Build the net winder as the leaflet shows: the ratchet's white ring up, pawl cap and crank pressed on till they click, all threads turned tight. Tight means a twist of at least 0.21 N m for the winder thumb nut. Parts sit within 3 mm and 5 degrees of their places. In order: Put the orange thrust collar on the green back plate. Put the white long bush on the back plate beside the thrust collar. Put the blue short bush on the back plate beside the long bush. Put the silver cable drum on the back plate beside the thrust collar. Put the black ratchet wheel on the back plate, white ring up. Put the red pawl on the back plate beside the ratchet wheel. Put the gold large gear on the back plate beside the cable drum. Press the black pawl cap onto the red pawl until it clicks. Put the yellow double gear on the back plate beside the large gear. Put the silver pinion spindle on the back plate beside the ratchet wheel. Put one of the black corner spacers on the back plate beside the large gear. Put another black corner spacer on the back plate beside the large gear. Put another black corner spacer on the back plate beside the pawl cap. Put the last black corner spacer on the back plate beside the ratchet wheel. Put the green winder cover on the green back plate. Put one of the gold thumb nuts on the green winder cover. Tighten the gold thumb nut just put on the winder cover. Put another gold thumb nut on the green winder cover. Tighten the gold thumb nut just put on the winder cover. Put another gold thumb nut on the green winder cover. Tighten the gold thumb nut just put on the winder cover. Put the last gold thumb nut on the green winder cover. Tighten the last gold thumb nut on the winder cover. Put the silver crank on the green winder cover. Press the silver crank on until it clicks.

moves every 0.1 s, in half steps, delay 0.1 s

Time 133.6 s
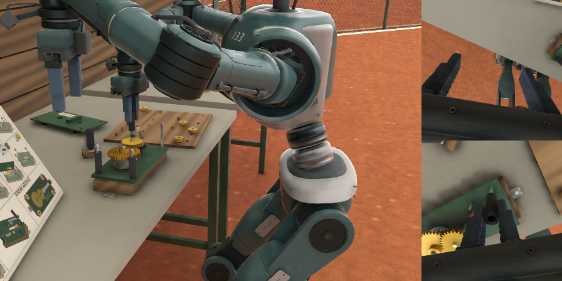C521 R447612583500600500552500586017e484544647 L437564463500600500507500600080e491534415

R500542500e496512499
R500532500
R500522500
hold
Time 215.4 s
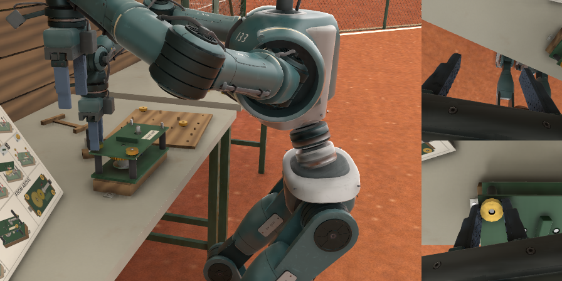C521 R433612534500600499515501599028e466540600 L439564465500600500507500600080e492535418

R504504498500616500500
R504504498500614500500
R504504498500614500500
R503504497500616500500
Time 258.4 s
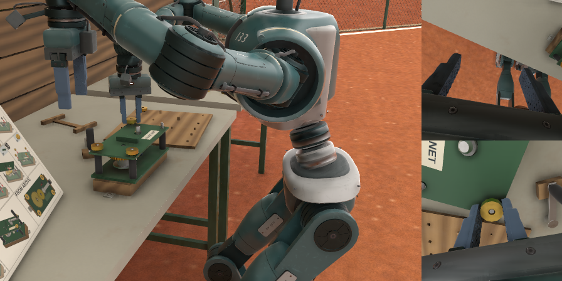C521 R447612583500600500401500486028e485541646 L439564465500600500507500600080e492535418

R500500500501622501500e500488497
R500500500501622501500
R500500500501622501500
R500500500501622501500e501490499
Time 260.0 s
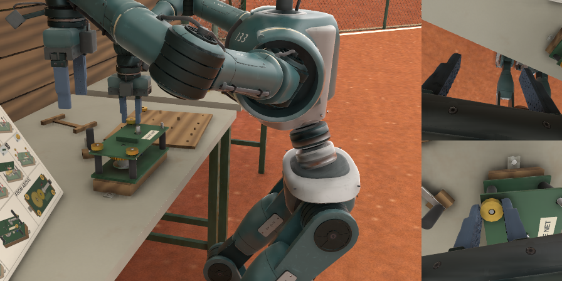C521 R447612583500600500598500479028e485533643 L439564465500600500507500600080e492535418

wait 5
R500496500
hold
hold
R500496500500500500510
hold
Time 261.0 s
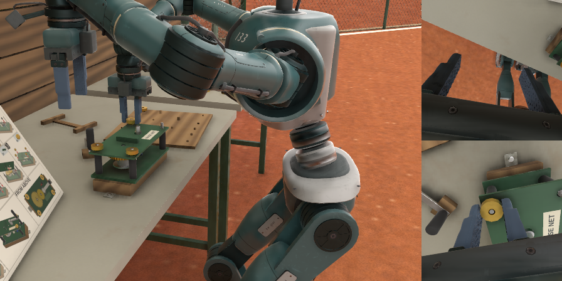C521 R447612583501600500597499474028e485532643 L439564465500600500507500600080e492535418

hold
hold
R500502500500474500500
R500502500500426500500
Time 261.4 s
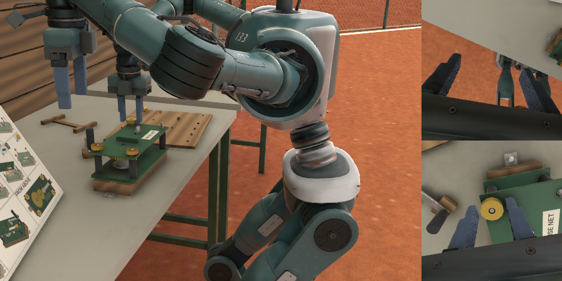C521 R447612583500600500597500476038e485532643 L439564465500600500507500600080e492535418

R501500501500392500500
R501500501500380500500
R501500499500378497500e499508501
R500502500500378497500
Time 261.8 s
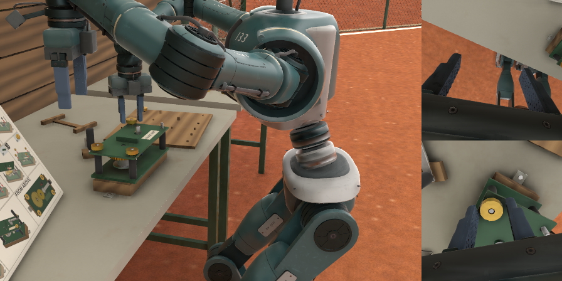C521 R447612583500600500587500550038e485535644 L439564465500600500507500600080e492535418

R499500499500378500500
R500500500500378500500
R500500500499378499500e500506503
R500500500499380499500
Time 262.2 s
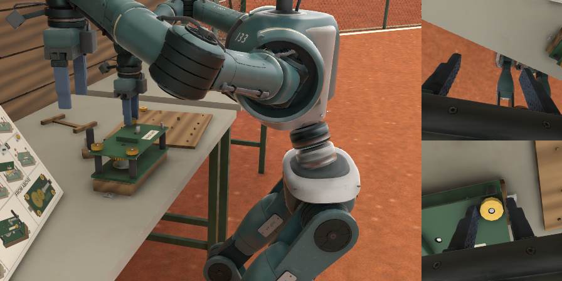C521 R447612583500600501515499599038e484537645 L439564465500600500507500600080e492535418

R500500500499380499500
R500500500499380499500
R500500500500378500500e500506503
R500502500500378500500
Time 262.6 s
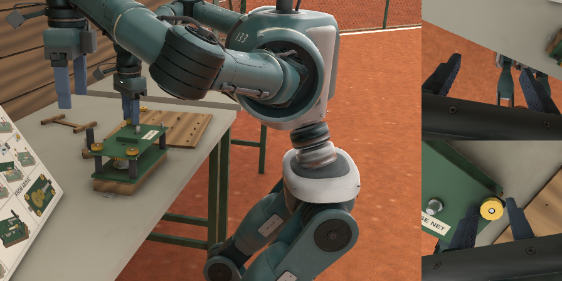C521 R447612583501600500434500575038e485539645 L439564465500600500507500600080e492535418

R500500500499378499500
R500500500499380499500
R500500500499378499500e500502500
R500500500500378500500
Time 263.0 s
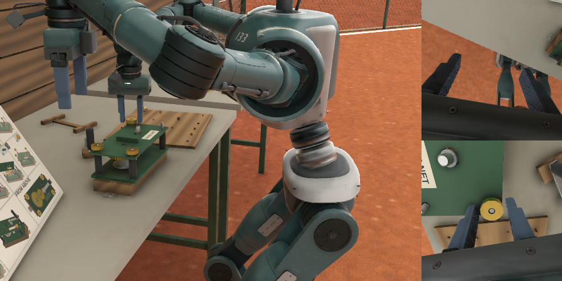C521 R447612583500600500400500496038e485541646 L439564465500600500507500600080e492535418

R500498500500378500500
R500500500500380497500
R500500500500378497500e499502499
R500502500500378500500
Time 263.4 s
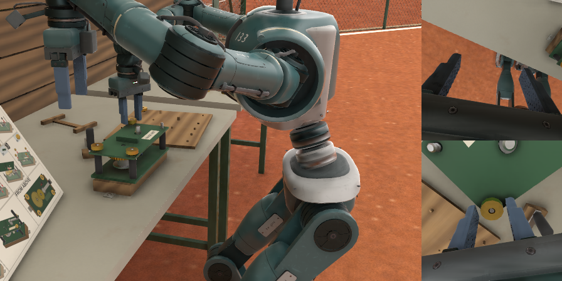C521 R447612583501600500440501420038e484542646 L439564465500600500507500600080e492535418

R500500500500378500500
R500500500499380499500
R500500500499380499500
R500500500499380499500e500502500
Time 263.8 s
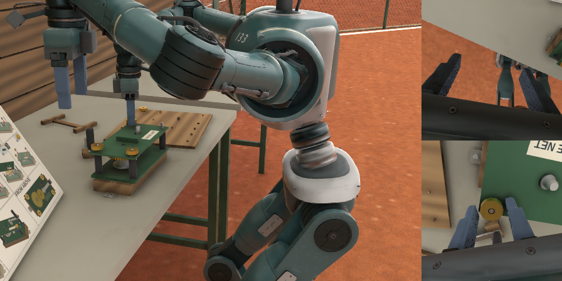C521 R447612583500600500524500403038e484544647 L439564465500600500507500600080e492535418

R500500500500406500481
R500500500500452500500
hold
R500500500
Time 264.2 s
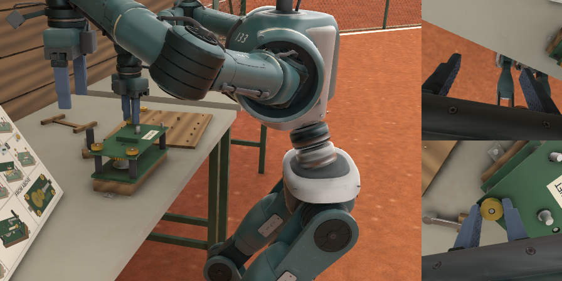C521 R447612583500600500571500429028e485544647 L439564465500600500507500600080e492535418

R500500500500526500500
R500500500500574500500
R500500500501608501500e498490496
R500500500501620501500
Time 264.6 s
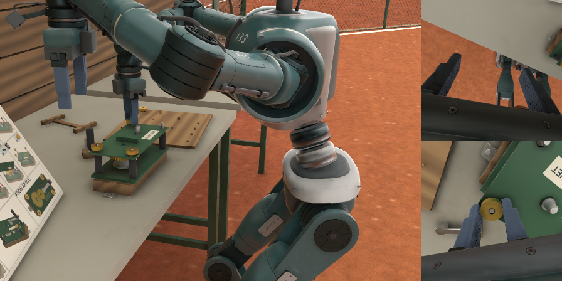C521 R447612583500600500542500409028e485544647 L439564465500600500507500600080e492535418

R500500500501620501500
R500500500501622501500
R500500500501622501500e498490496
R500500500501620501500
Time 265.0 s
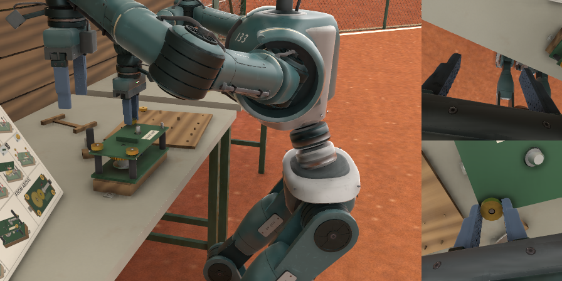C521 R447612583500600500457500410028e485543647 L439564465500600500507500600080e492535418

R500500500501622501500
R500500500501622501500
R500500500501620501500e500488497
R500500500501620501500
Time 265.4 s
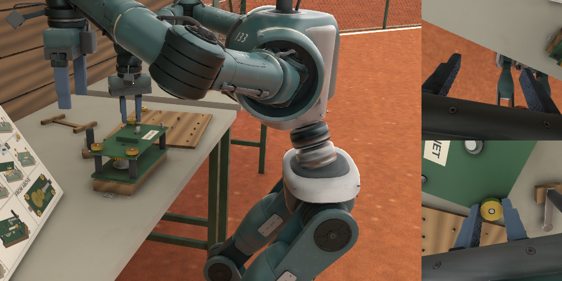C521 R447612583500600500403500476028e484542646 L439564465500600500507500600080e492535418

R500500500501622501500
R500498500501622501500e501490499
R500498500501622501500
R500498500501622501500
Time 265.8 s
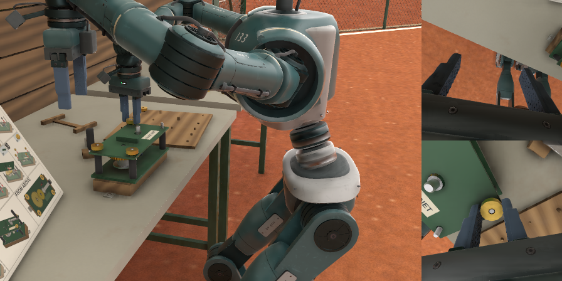C521 R447612583501600500420501560028e484540645 L439564465500600500507500600080e492535418

R500498500501620501500e500488497
R500498500501622501500
R500498500503622503500
R500498500503622503500e500486494
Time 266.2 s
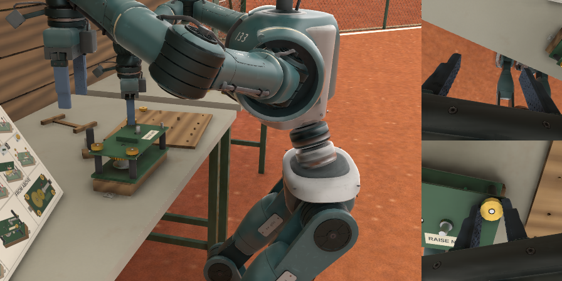C521 R447612583501600499497501600028e485538645 L439564465500600500507500600080e492535418

R500498500501620501500
R500498500501620501500
R500498500503620500500e500486494
R500498500501622501500
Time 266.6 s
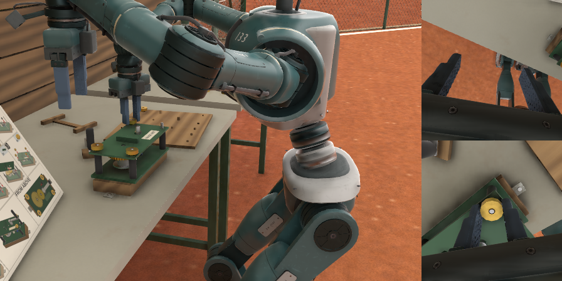C521 R447612583500600500575500566028e485536645 L439564465500600500507500600080e492535418

R500498500501624501500
R500498500500624500500e501484496
R500498500500594500500
R500498500500548500500
